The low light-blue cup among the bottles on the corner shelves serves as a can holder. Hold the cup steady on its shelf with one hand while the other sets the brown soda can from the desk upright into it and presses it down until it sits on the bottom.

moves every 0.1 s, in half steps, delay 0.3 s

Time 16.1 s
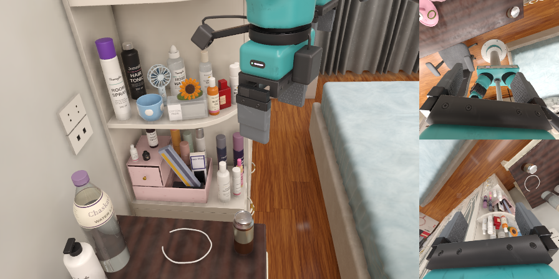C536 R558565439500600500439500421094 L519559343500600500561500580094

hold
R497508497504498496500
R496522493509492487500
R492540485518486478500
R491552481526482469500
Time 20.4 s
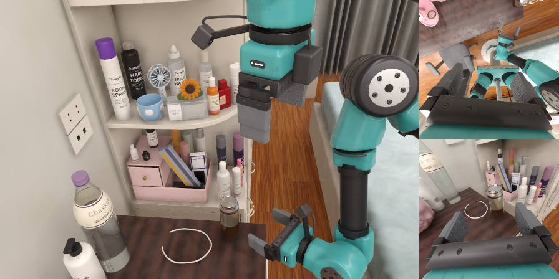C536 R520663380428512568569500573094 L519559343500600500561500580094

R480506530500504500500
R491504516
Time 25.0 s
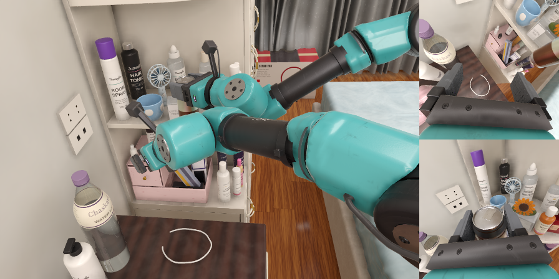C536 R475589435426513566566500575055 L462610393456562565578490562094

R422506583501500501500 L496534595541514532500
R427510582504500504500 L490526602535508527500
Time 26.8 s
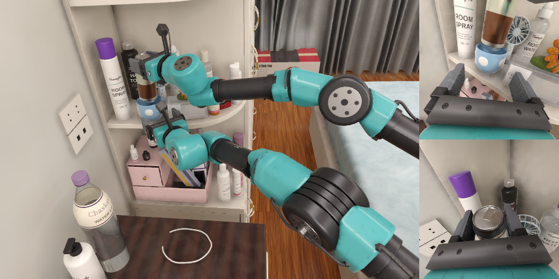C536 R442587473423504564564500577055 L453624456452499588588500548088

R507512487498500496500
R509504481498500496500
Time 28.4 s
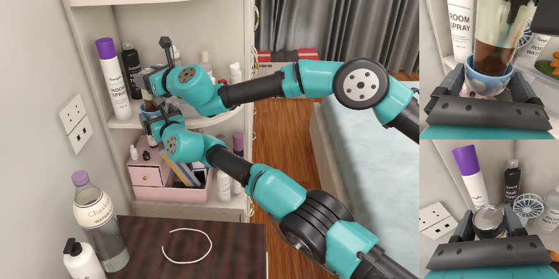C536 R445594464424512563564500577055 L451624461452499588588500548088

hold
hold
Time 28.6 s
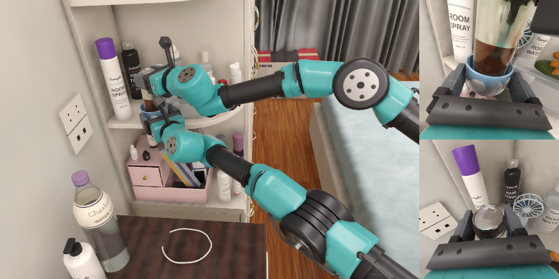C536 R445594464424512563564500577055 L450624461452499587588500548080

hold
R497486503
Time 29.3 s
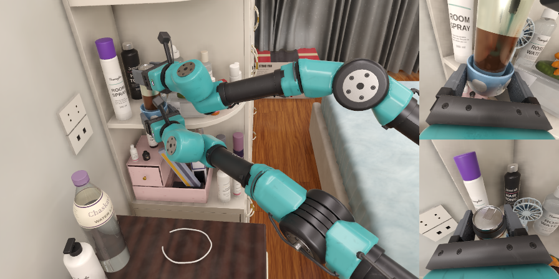C536 R445590465424512563564500577055 L450624461452499587587500548079

R499506501
R500534500
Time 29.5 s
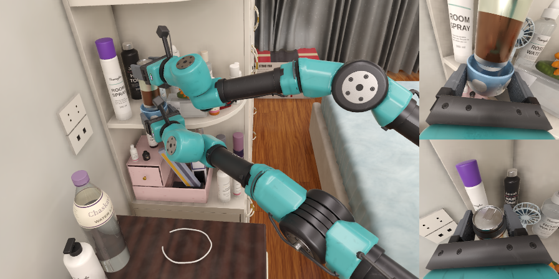C536 R444587466424512563564500577055 L450624461452499587588500548079

R500548500
R500548500
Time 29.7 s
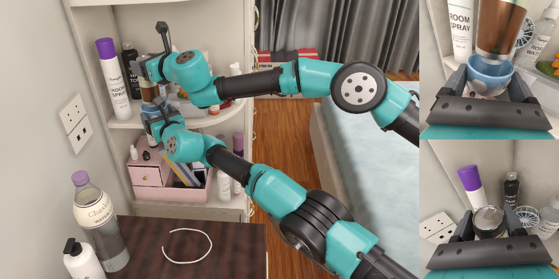C536 R444585466424512563564500577055 L450624461452499587587500548079

R501542501
R501536501
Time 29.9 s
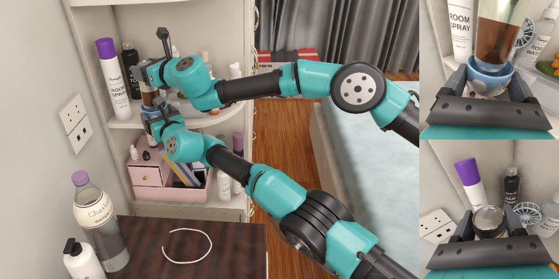C536 R444590466424512563564500577055 L450624461452499588588500548079

R500526500
R499520499
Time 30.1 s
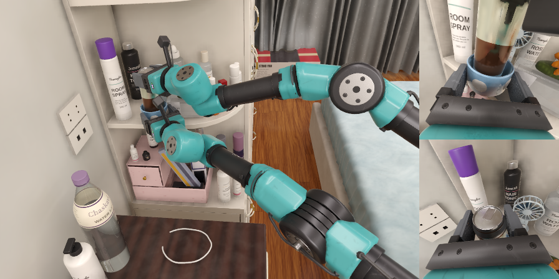C536 R444595466424512563564500577055 L450624461452499588588500548079

R500516500
R500518500
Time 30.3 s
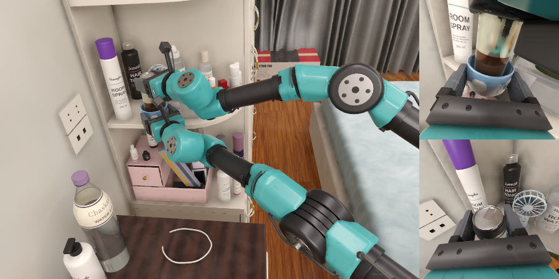C536 R444599466424512563564500577055 L450624461452499588588500548079

hold
hold
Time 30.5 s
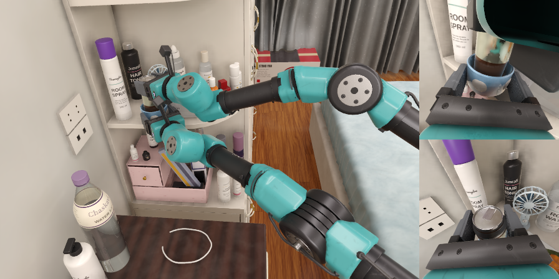C536 R444600466424512563564500577055 L450624461452499588588500548079

R500508500499500499519
R500502500
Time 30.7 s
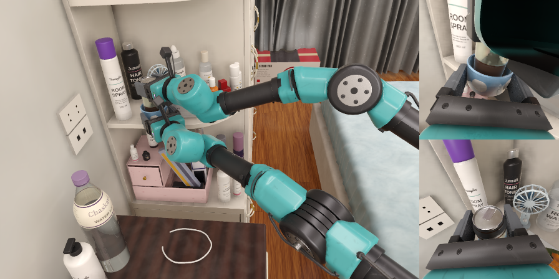C536 R444601466423511563564500577055 L451624461452499587587500548079

hold
R503496497
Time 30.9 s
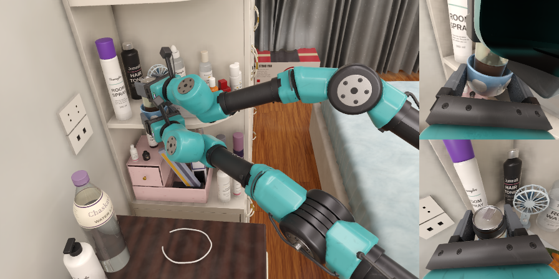C536 R444601466424512563564500577055 L451624461452499587587500548079

R516492485
R532484475
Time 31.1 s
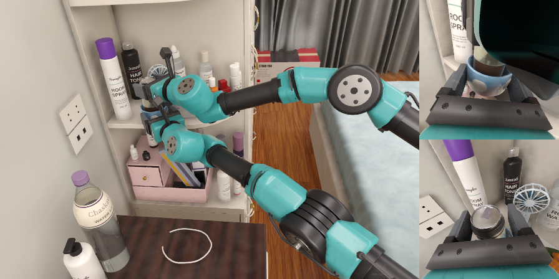C536 R444602466424512563564500577072 L451624461452499587587500548079

R541478467
R543480463 L500500500500500500510
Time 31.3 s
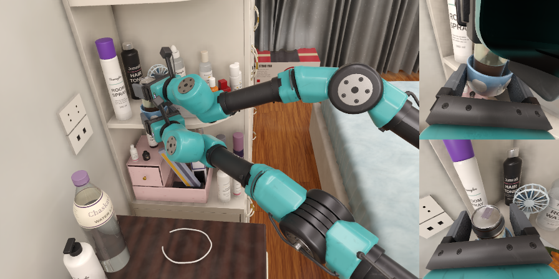C536 R445602465424512563564500577074 L450624461452499588588500548079

R552476456 L500500500500500500509
R558478453
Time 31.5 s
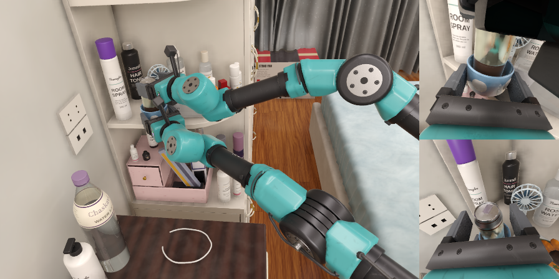C536 R448600463424512563564500577074 L450624461452499587587500548079

R565478448 L500500500
R563480450500500500520
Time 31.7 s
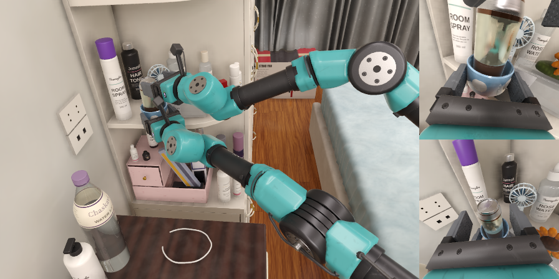C536 R454597458424512563564500577074 L450624461452499587587500548084

R563478447 L504500493
R560480450 L511500483
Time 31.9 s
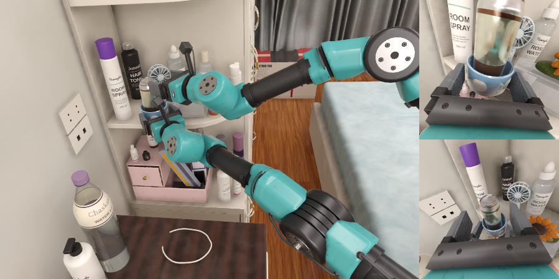C536 R461594452424512563564500577074 L450624461452499587588500548088

R548484460 L516496474
R530490473 L515502473
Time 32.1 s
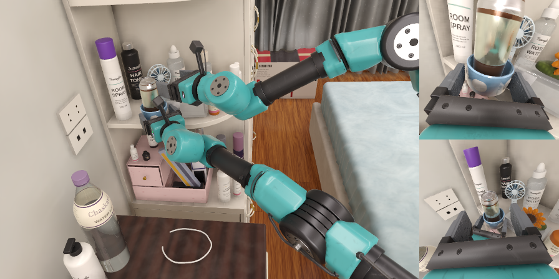C536 R468592447423512563564500577082 L450625461452499588588500548088

R515496487 L513500477
L509500484
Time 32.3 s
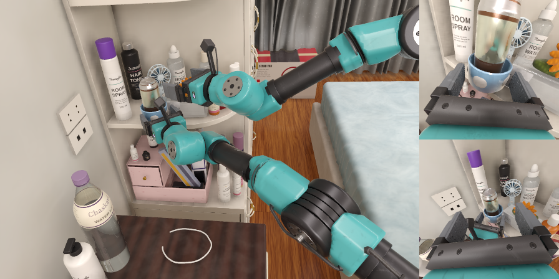C536 R474590441423512563564500577094 L452624459452498587588500548088

L504502493
hold
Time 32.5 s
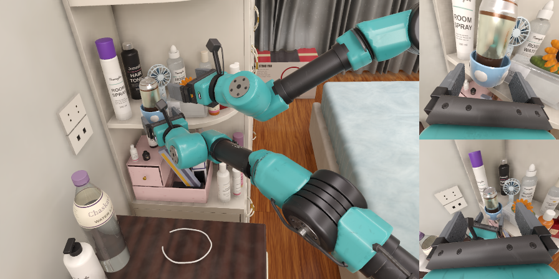C536 R477589439423512563564500577094 L453624456451498587587500549088

hold
L500500500500500500460
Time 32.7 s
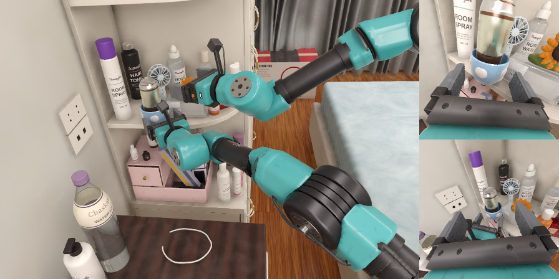C536 R477589439423512563564500577094 L454624454451498587587500549088

L500500500500500500460
L500500500500500500460
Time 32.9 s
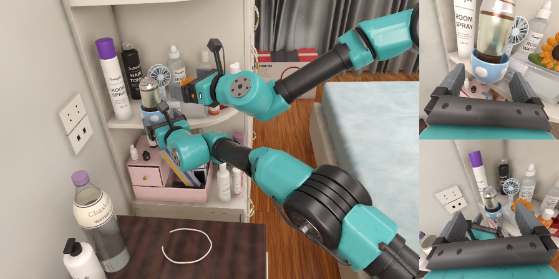C536 R477589439423512563564500577094 L454624454452499587587500548088

L500500500500500500460
L500500500500500500465
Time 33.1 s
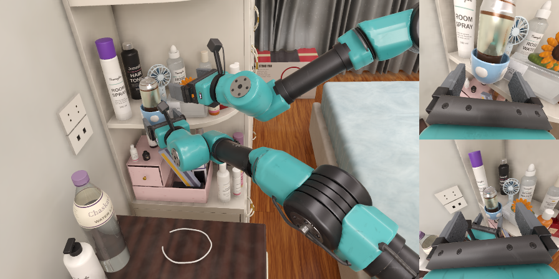C536 R477589439423512563564500577094 L454624454451499587587500549081

hold
hold
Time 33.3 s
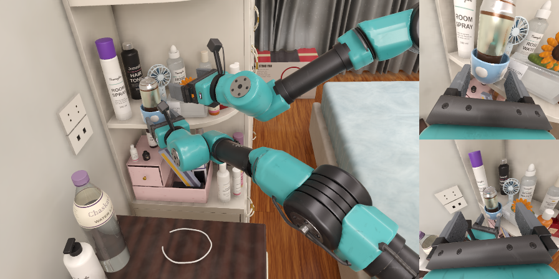C536 R477589439423512563564500577094 L454624454451499587587500549063

hold
hold
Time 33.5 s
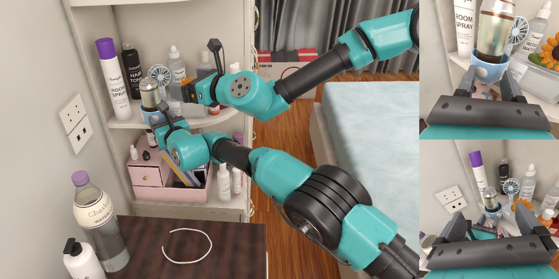C536 R477589439423512563564500577094 L454624454452499587587500549045

L497500509
L493500516
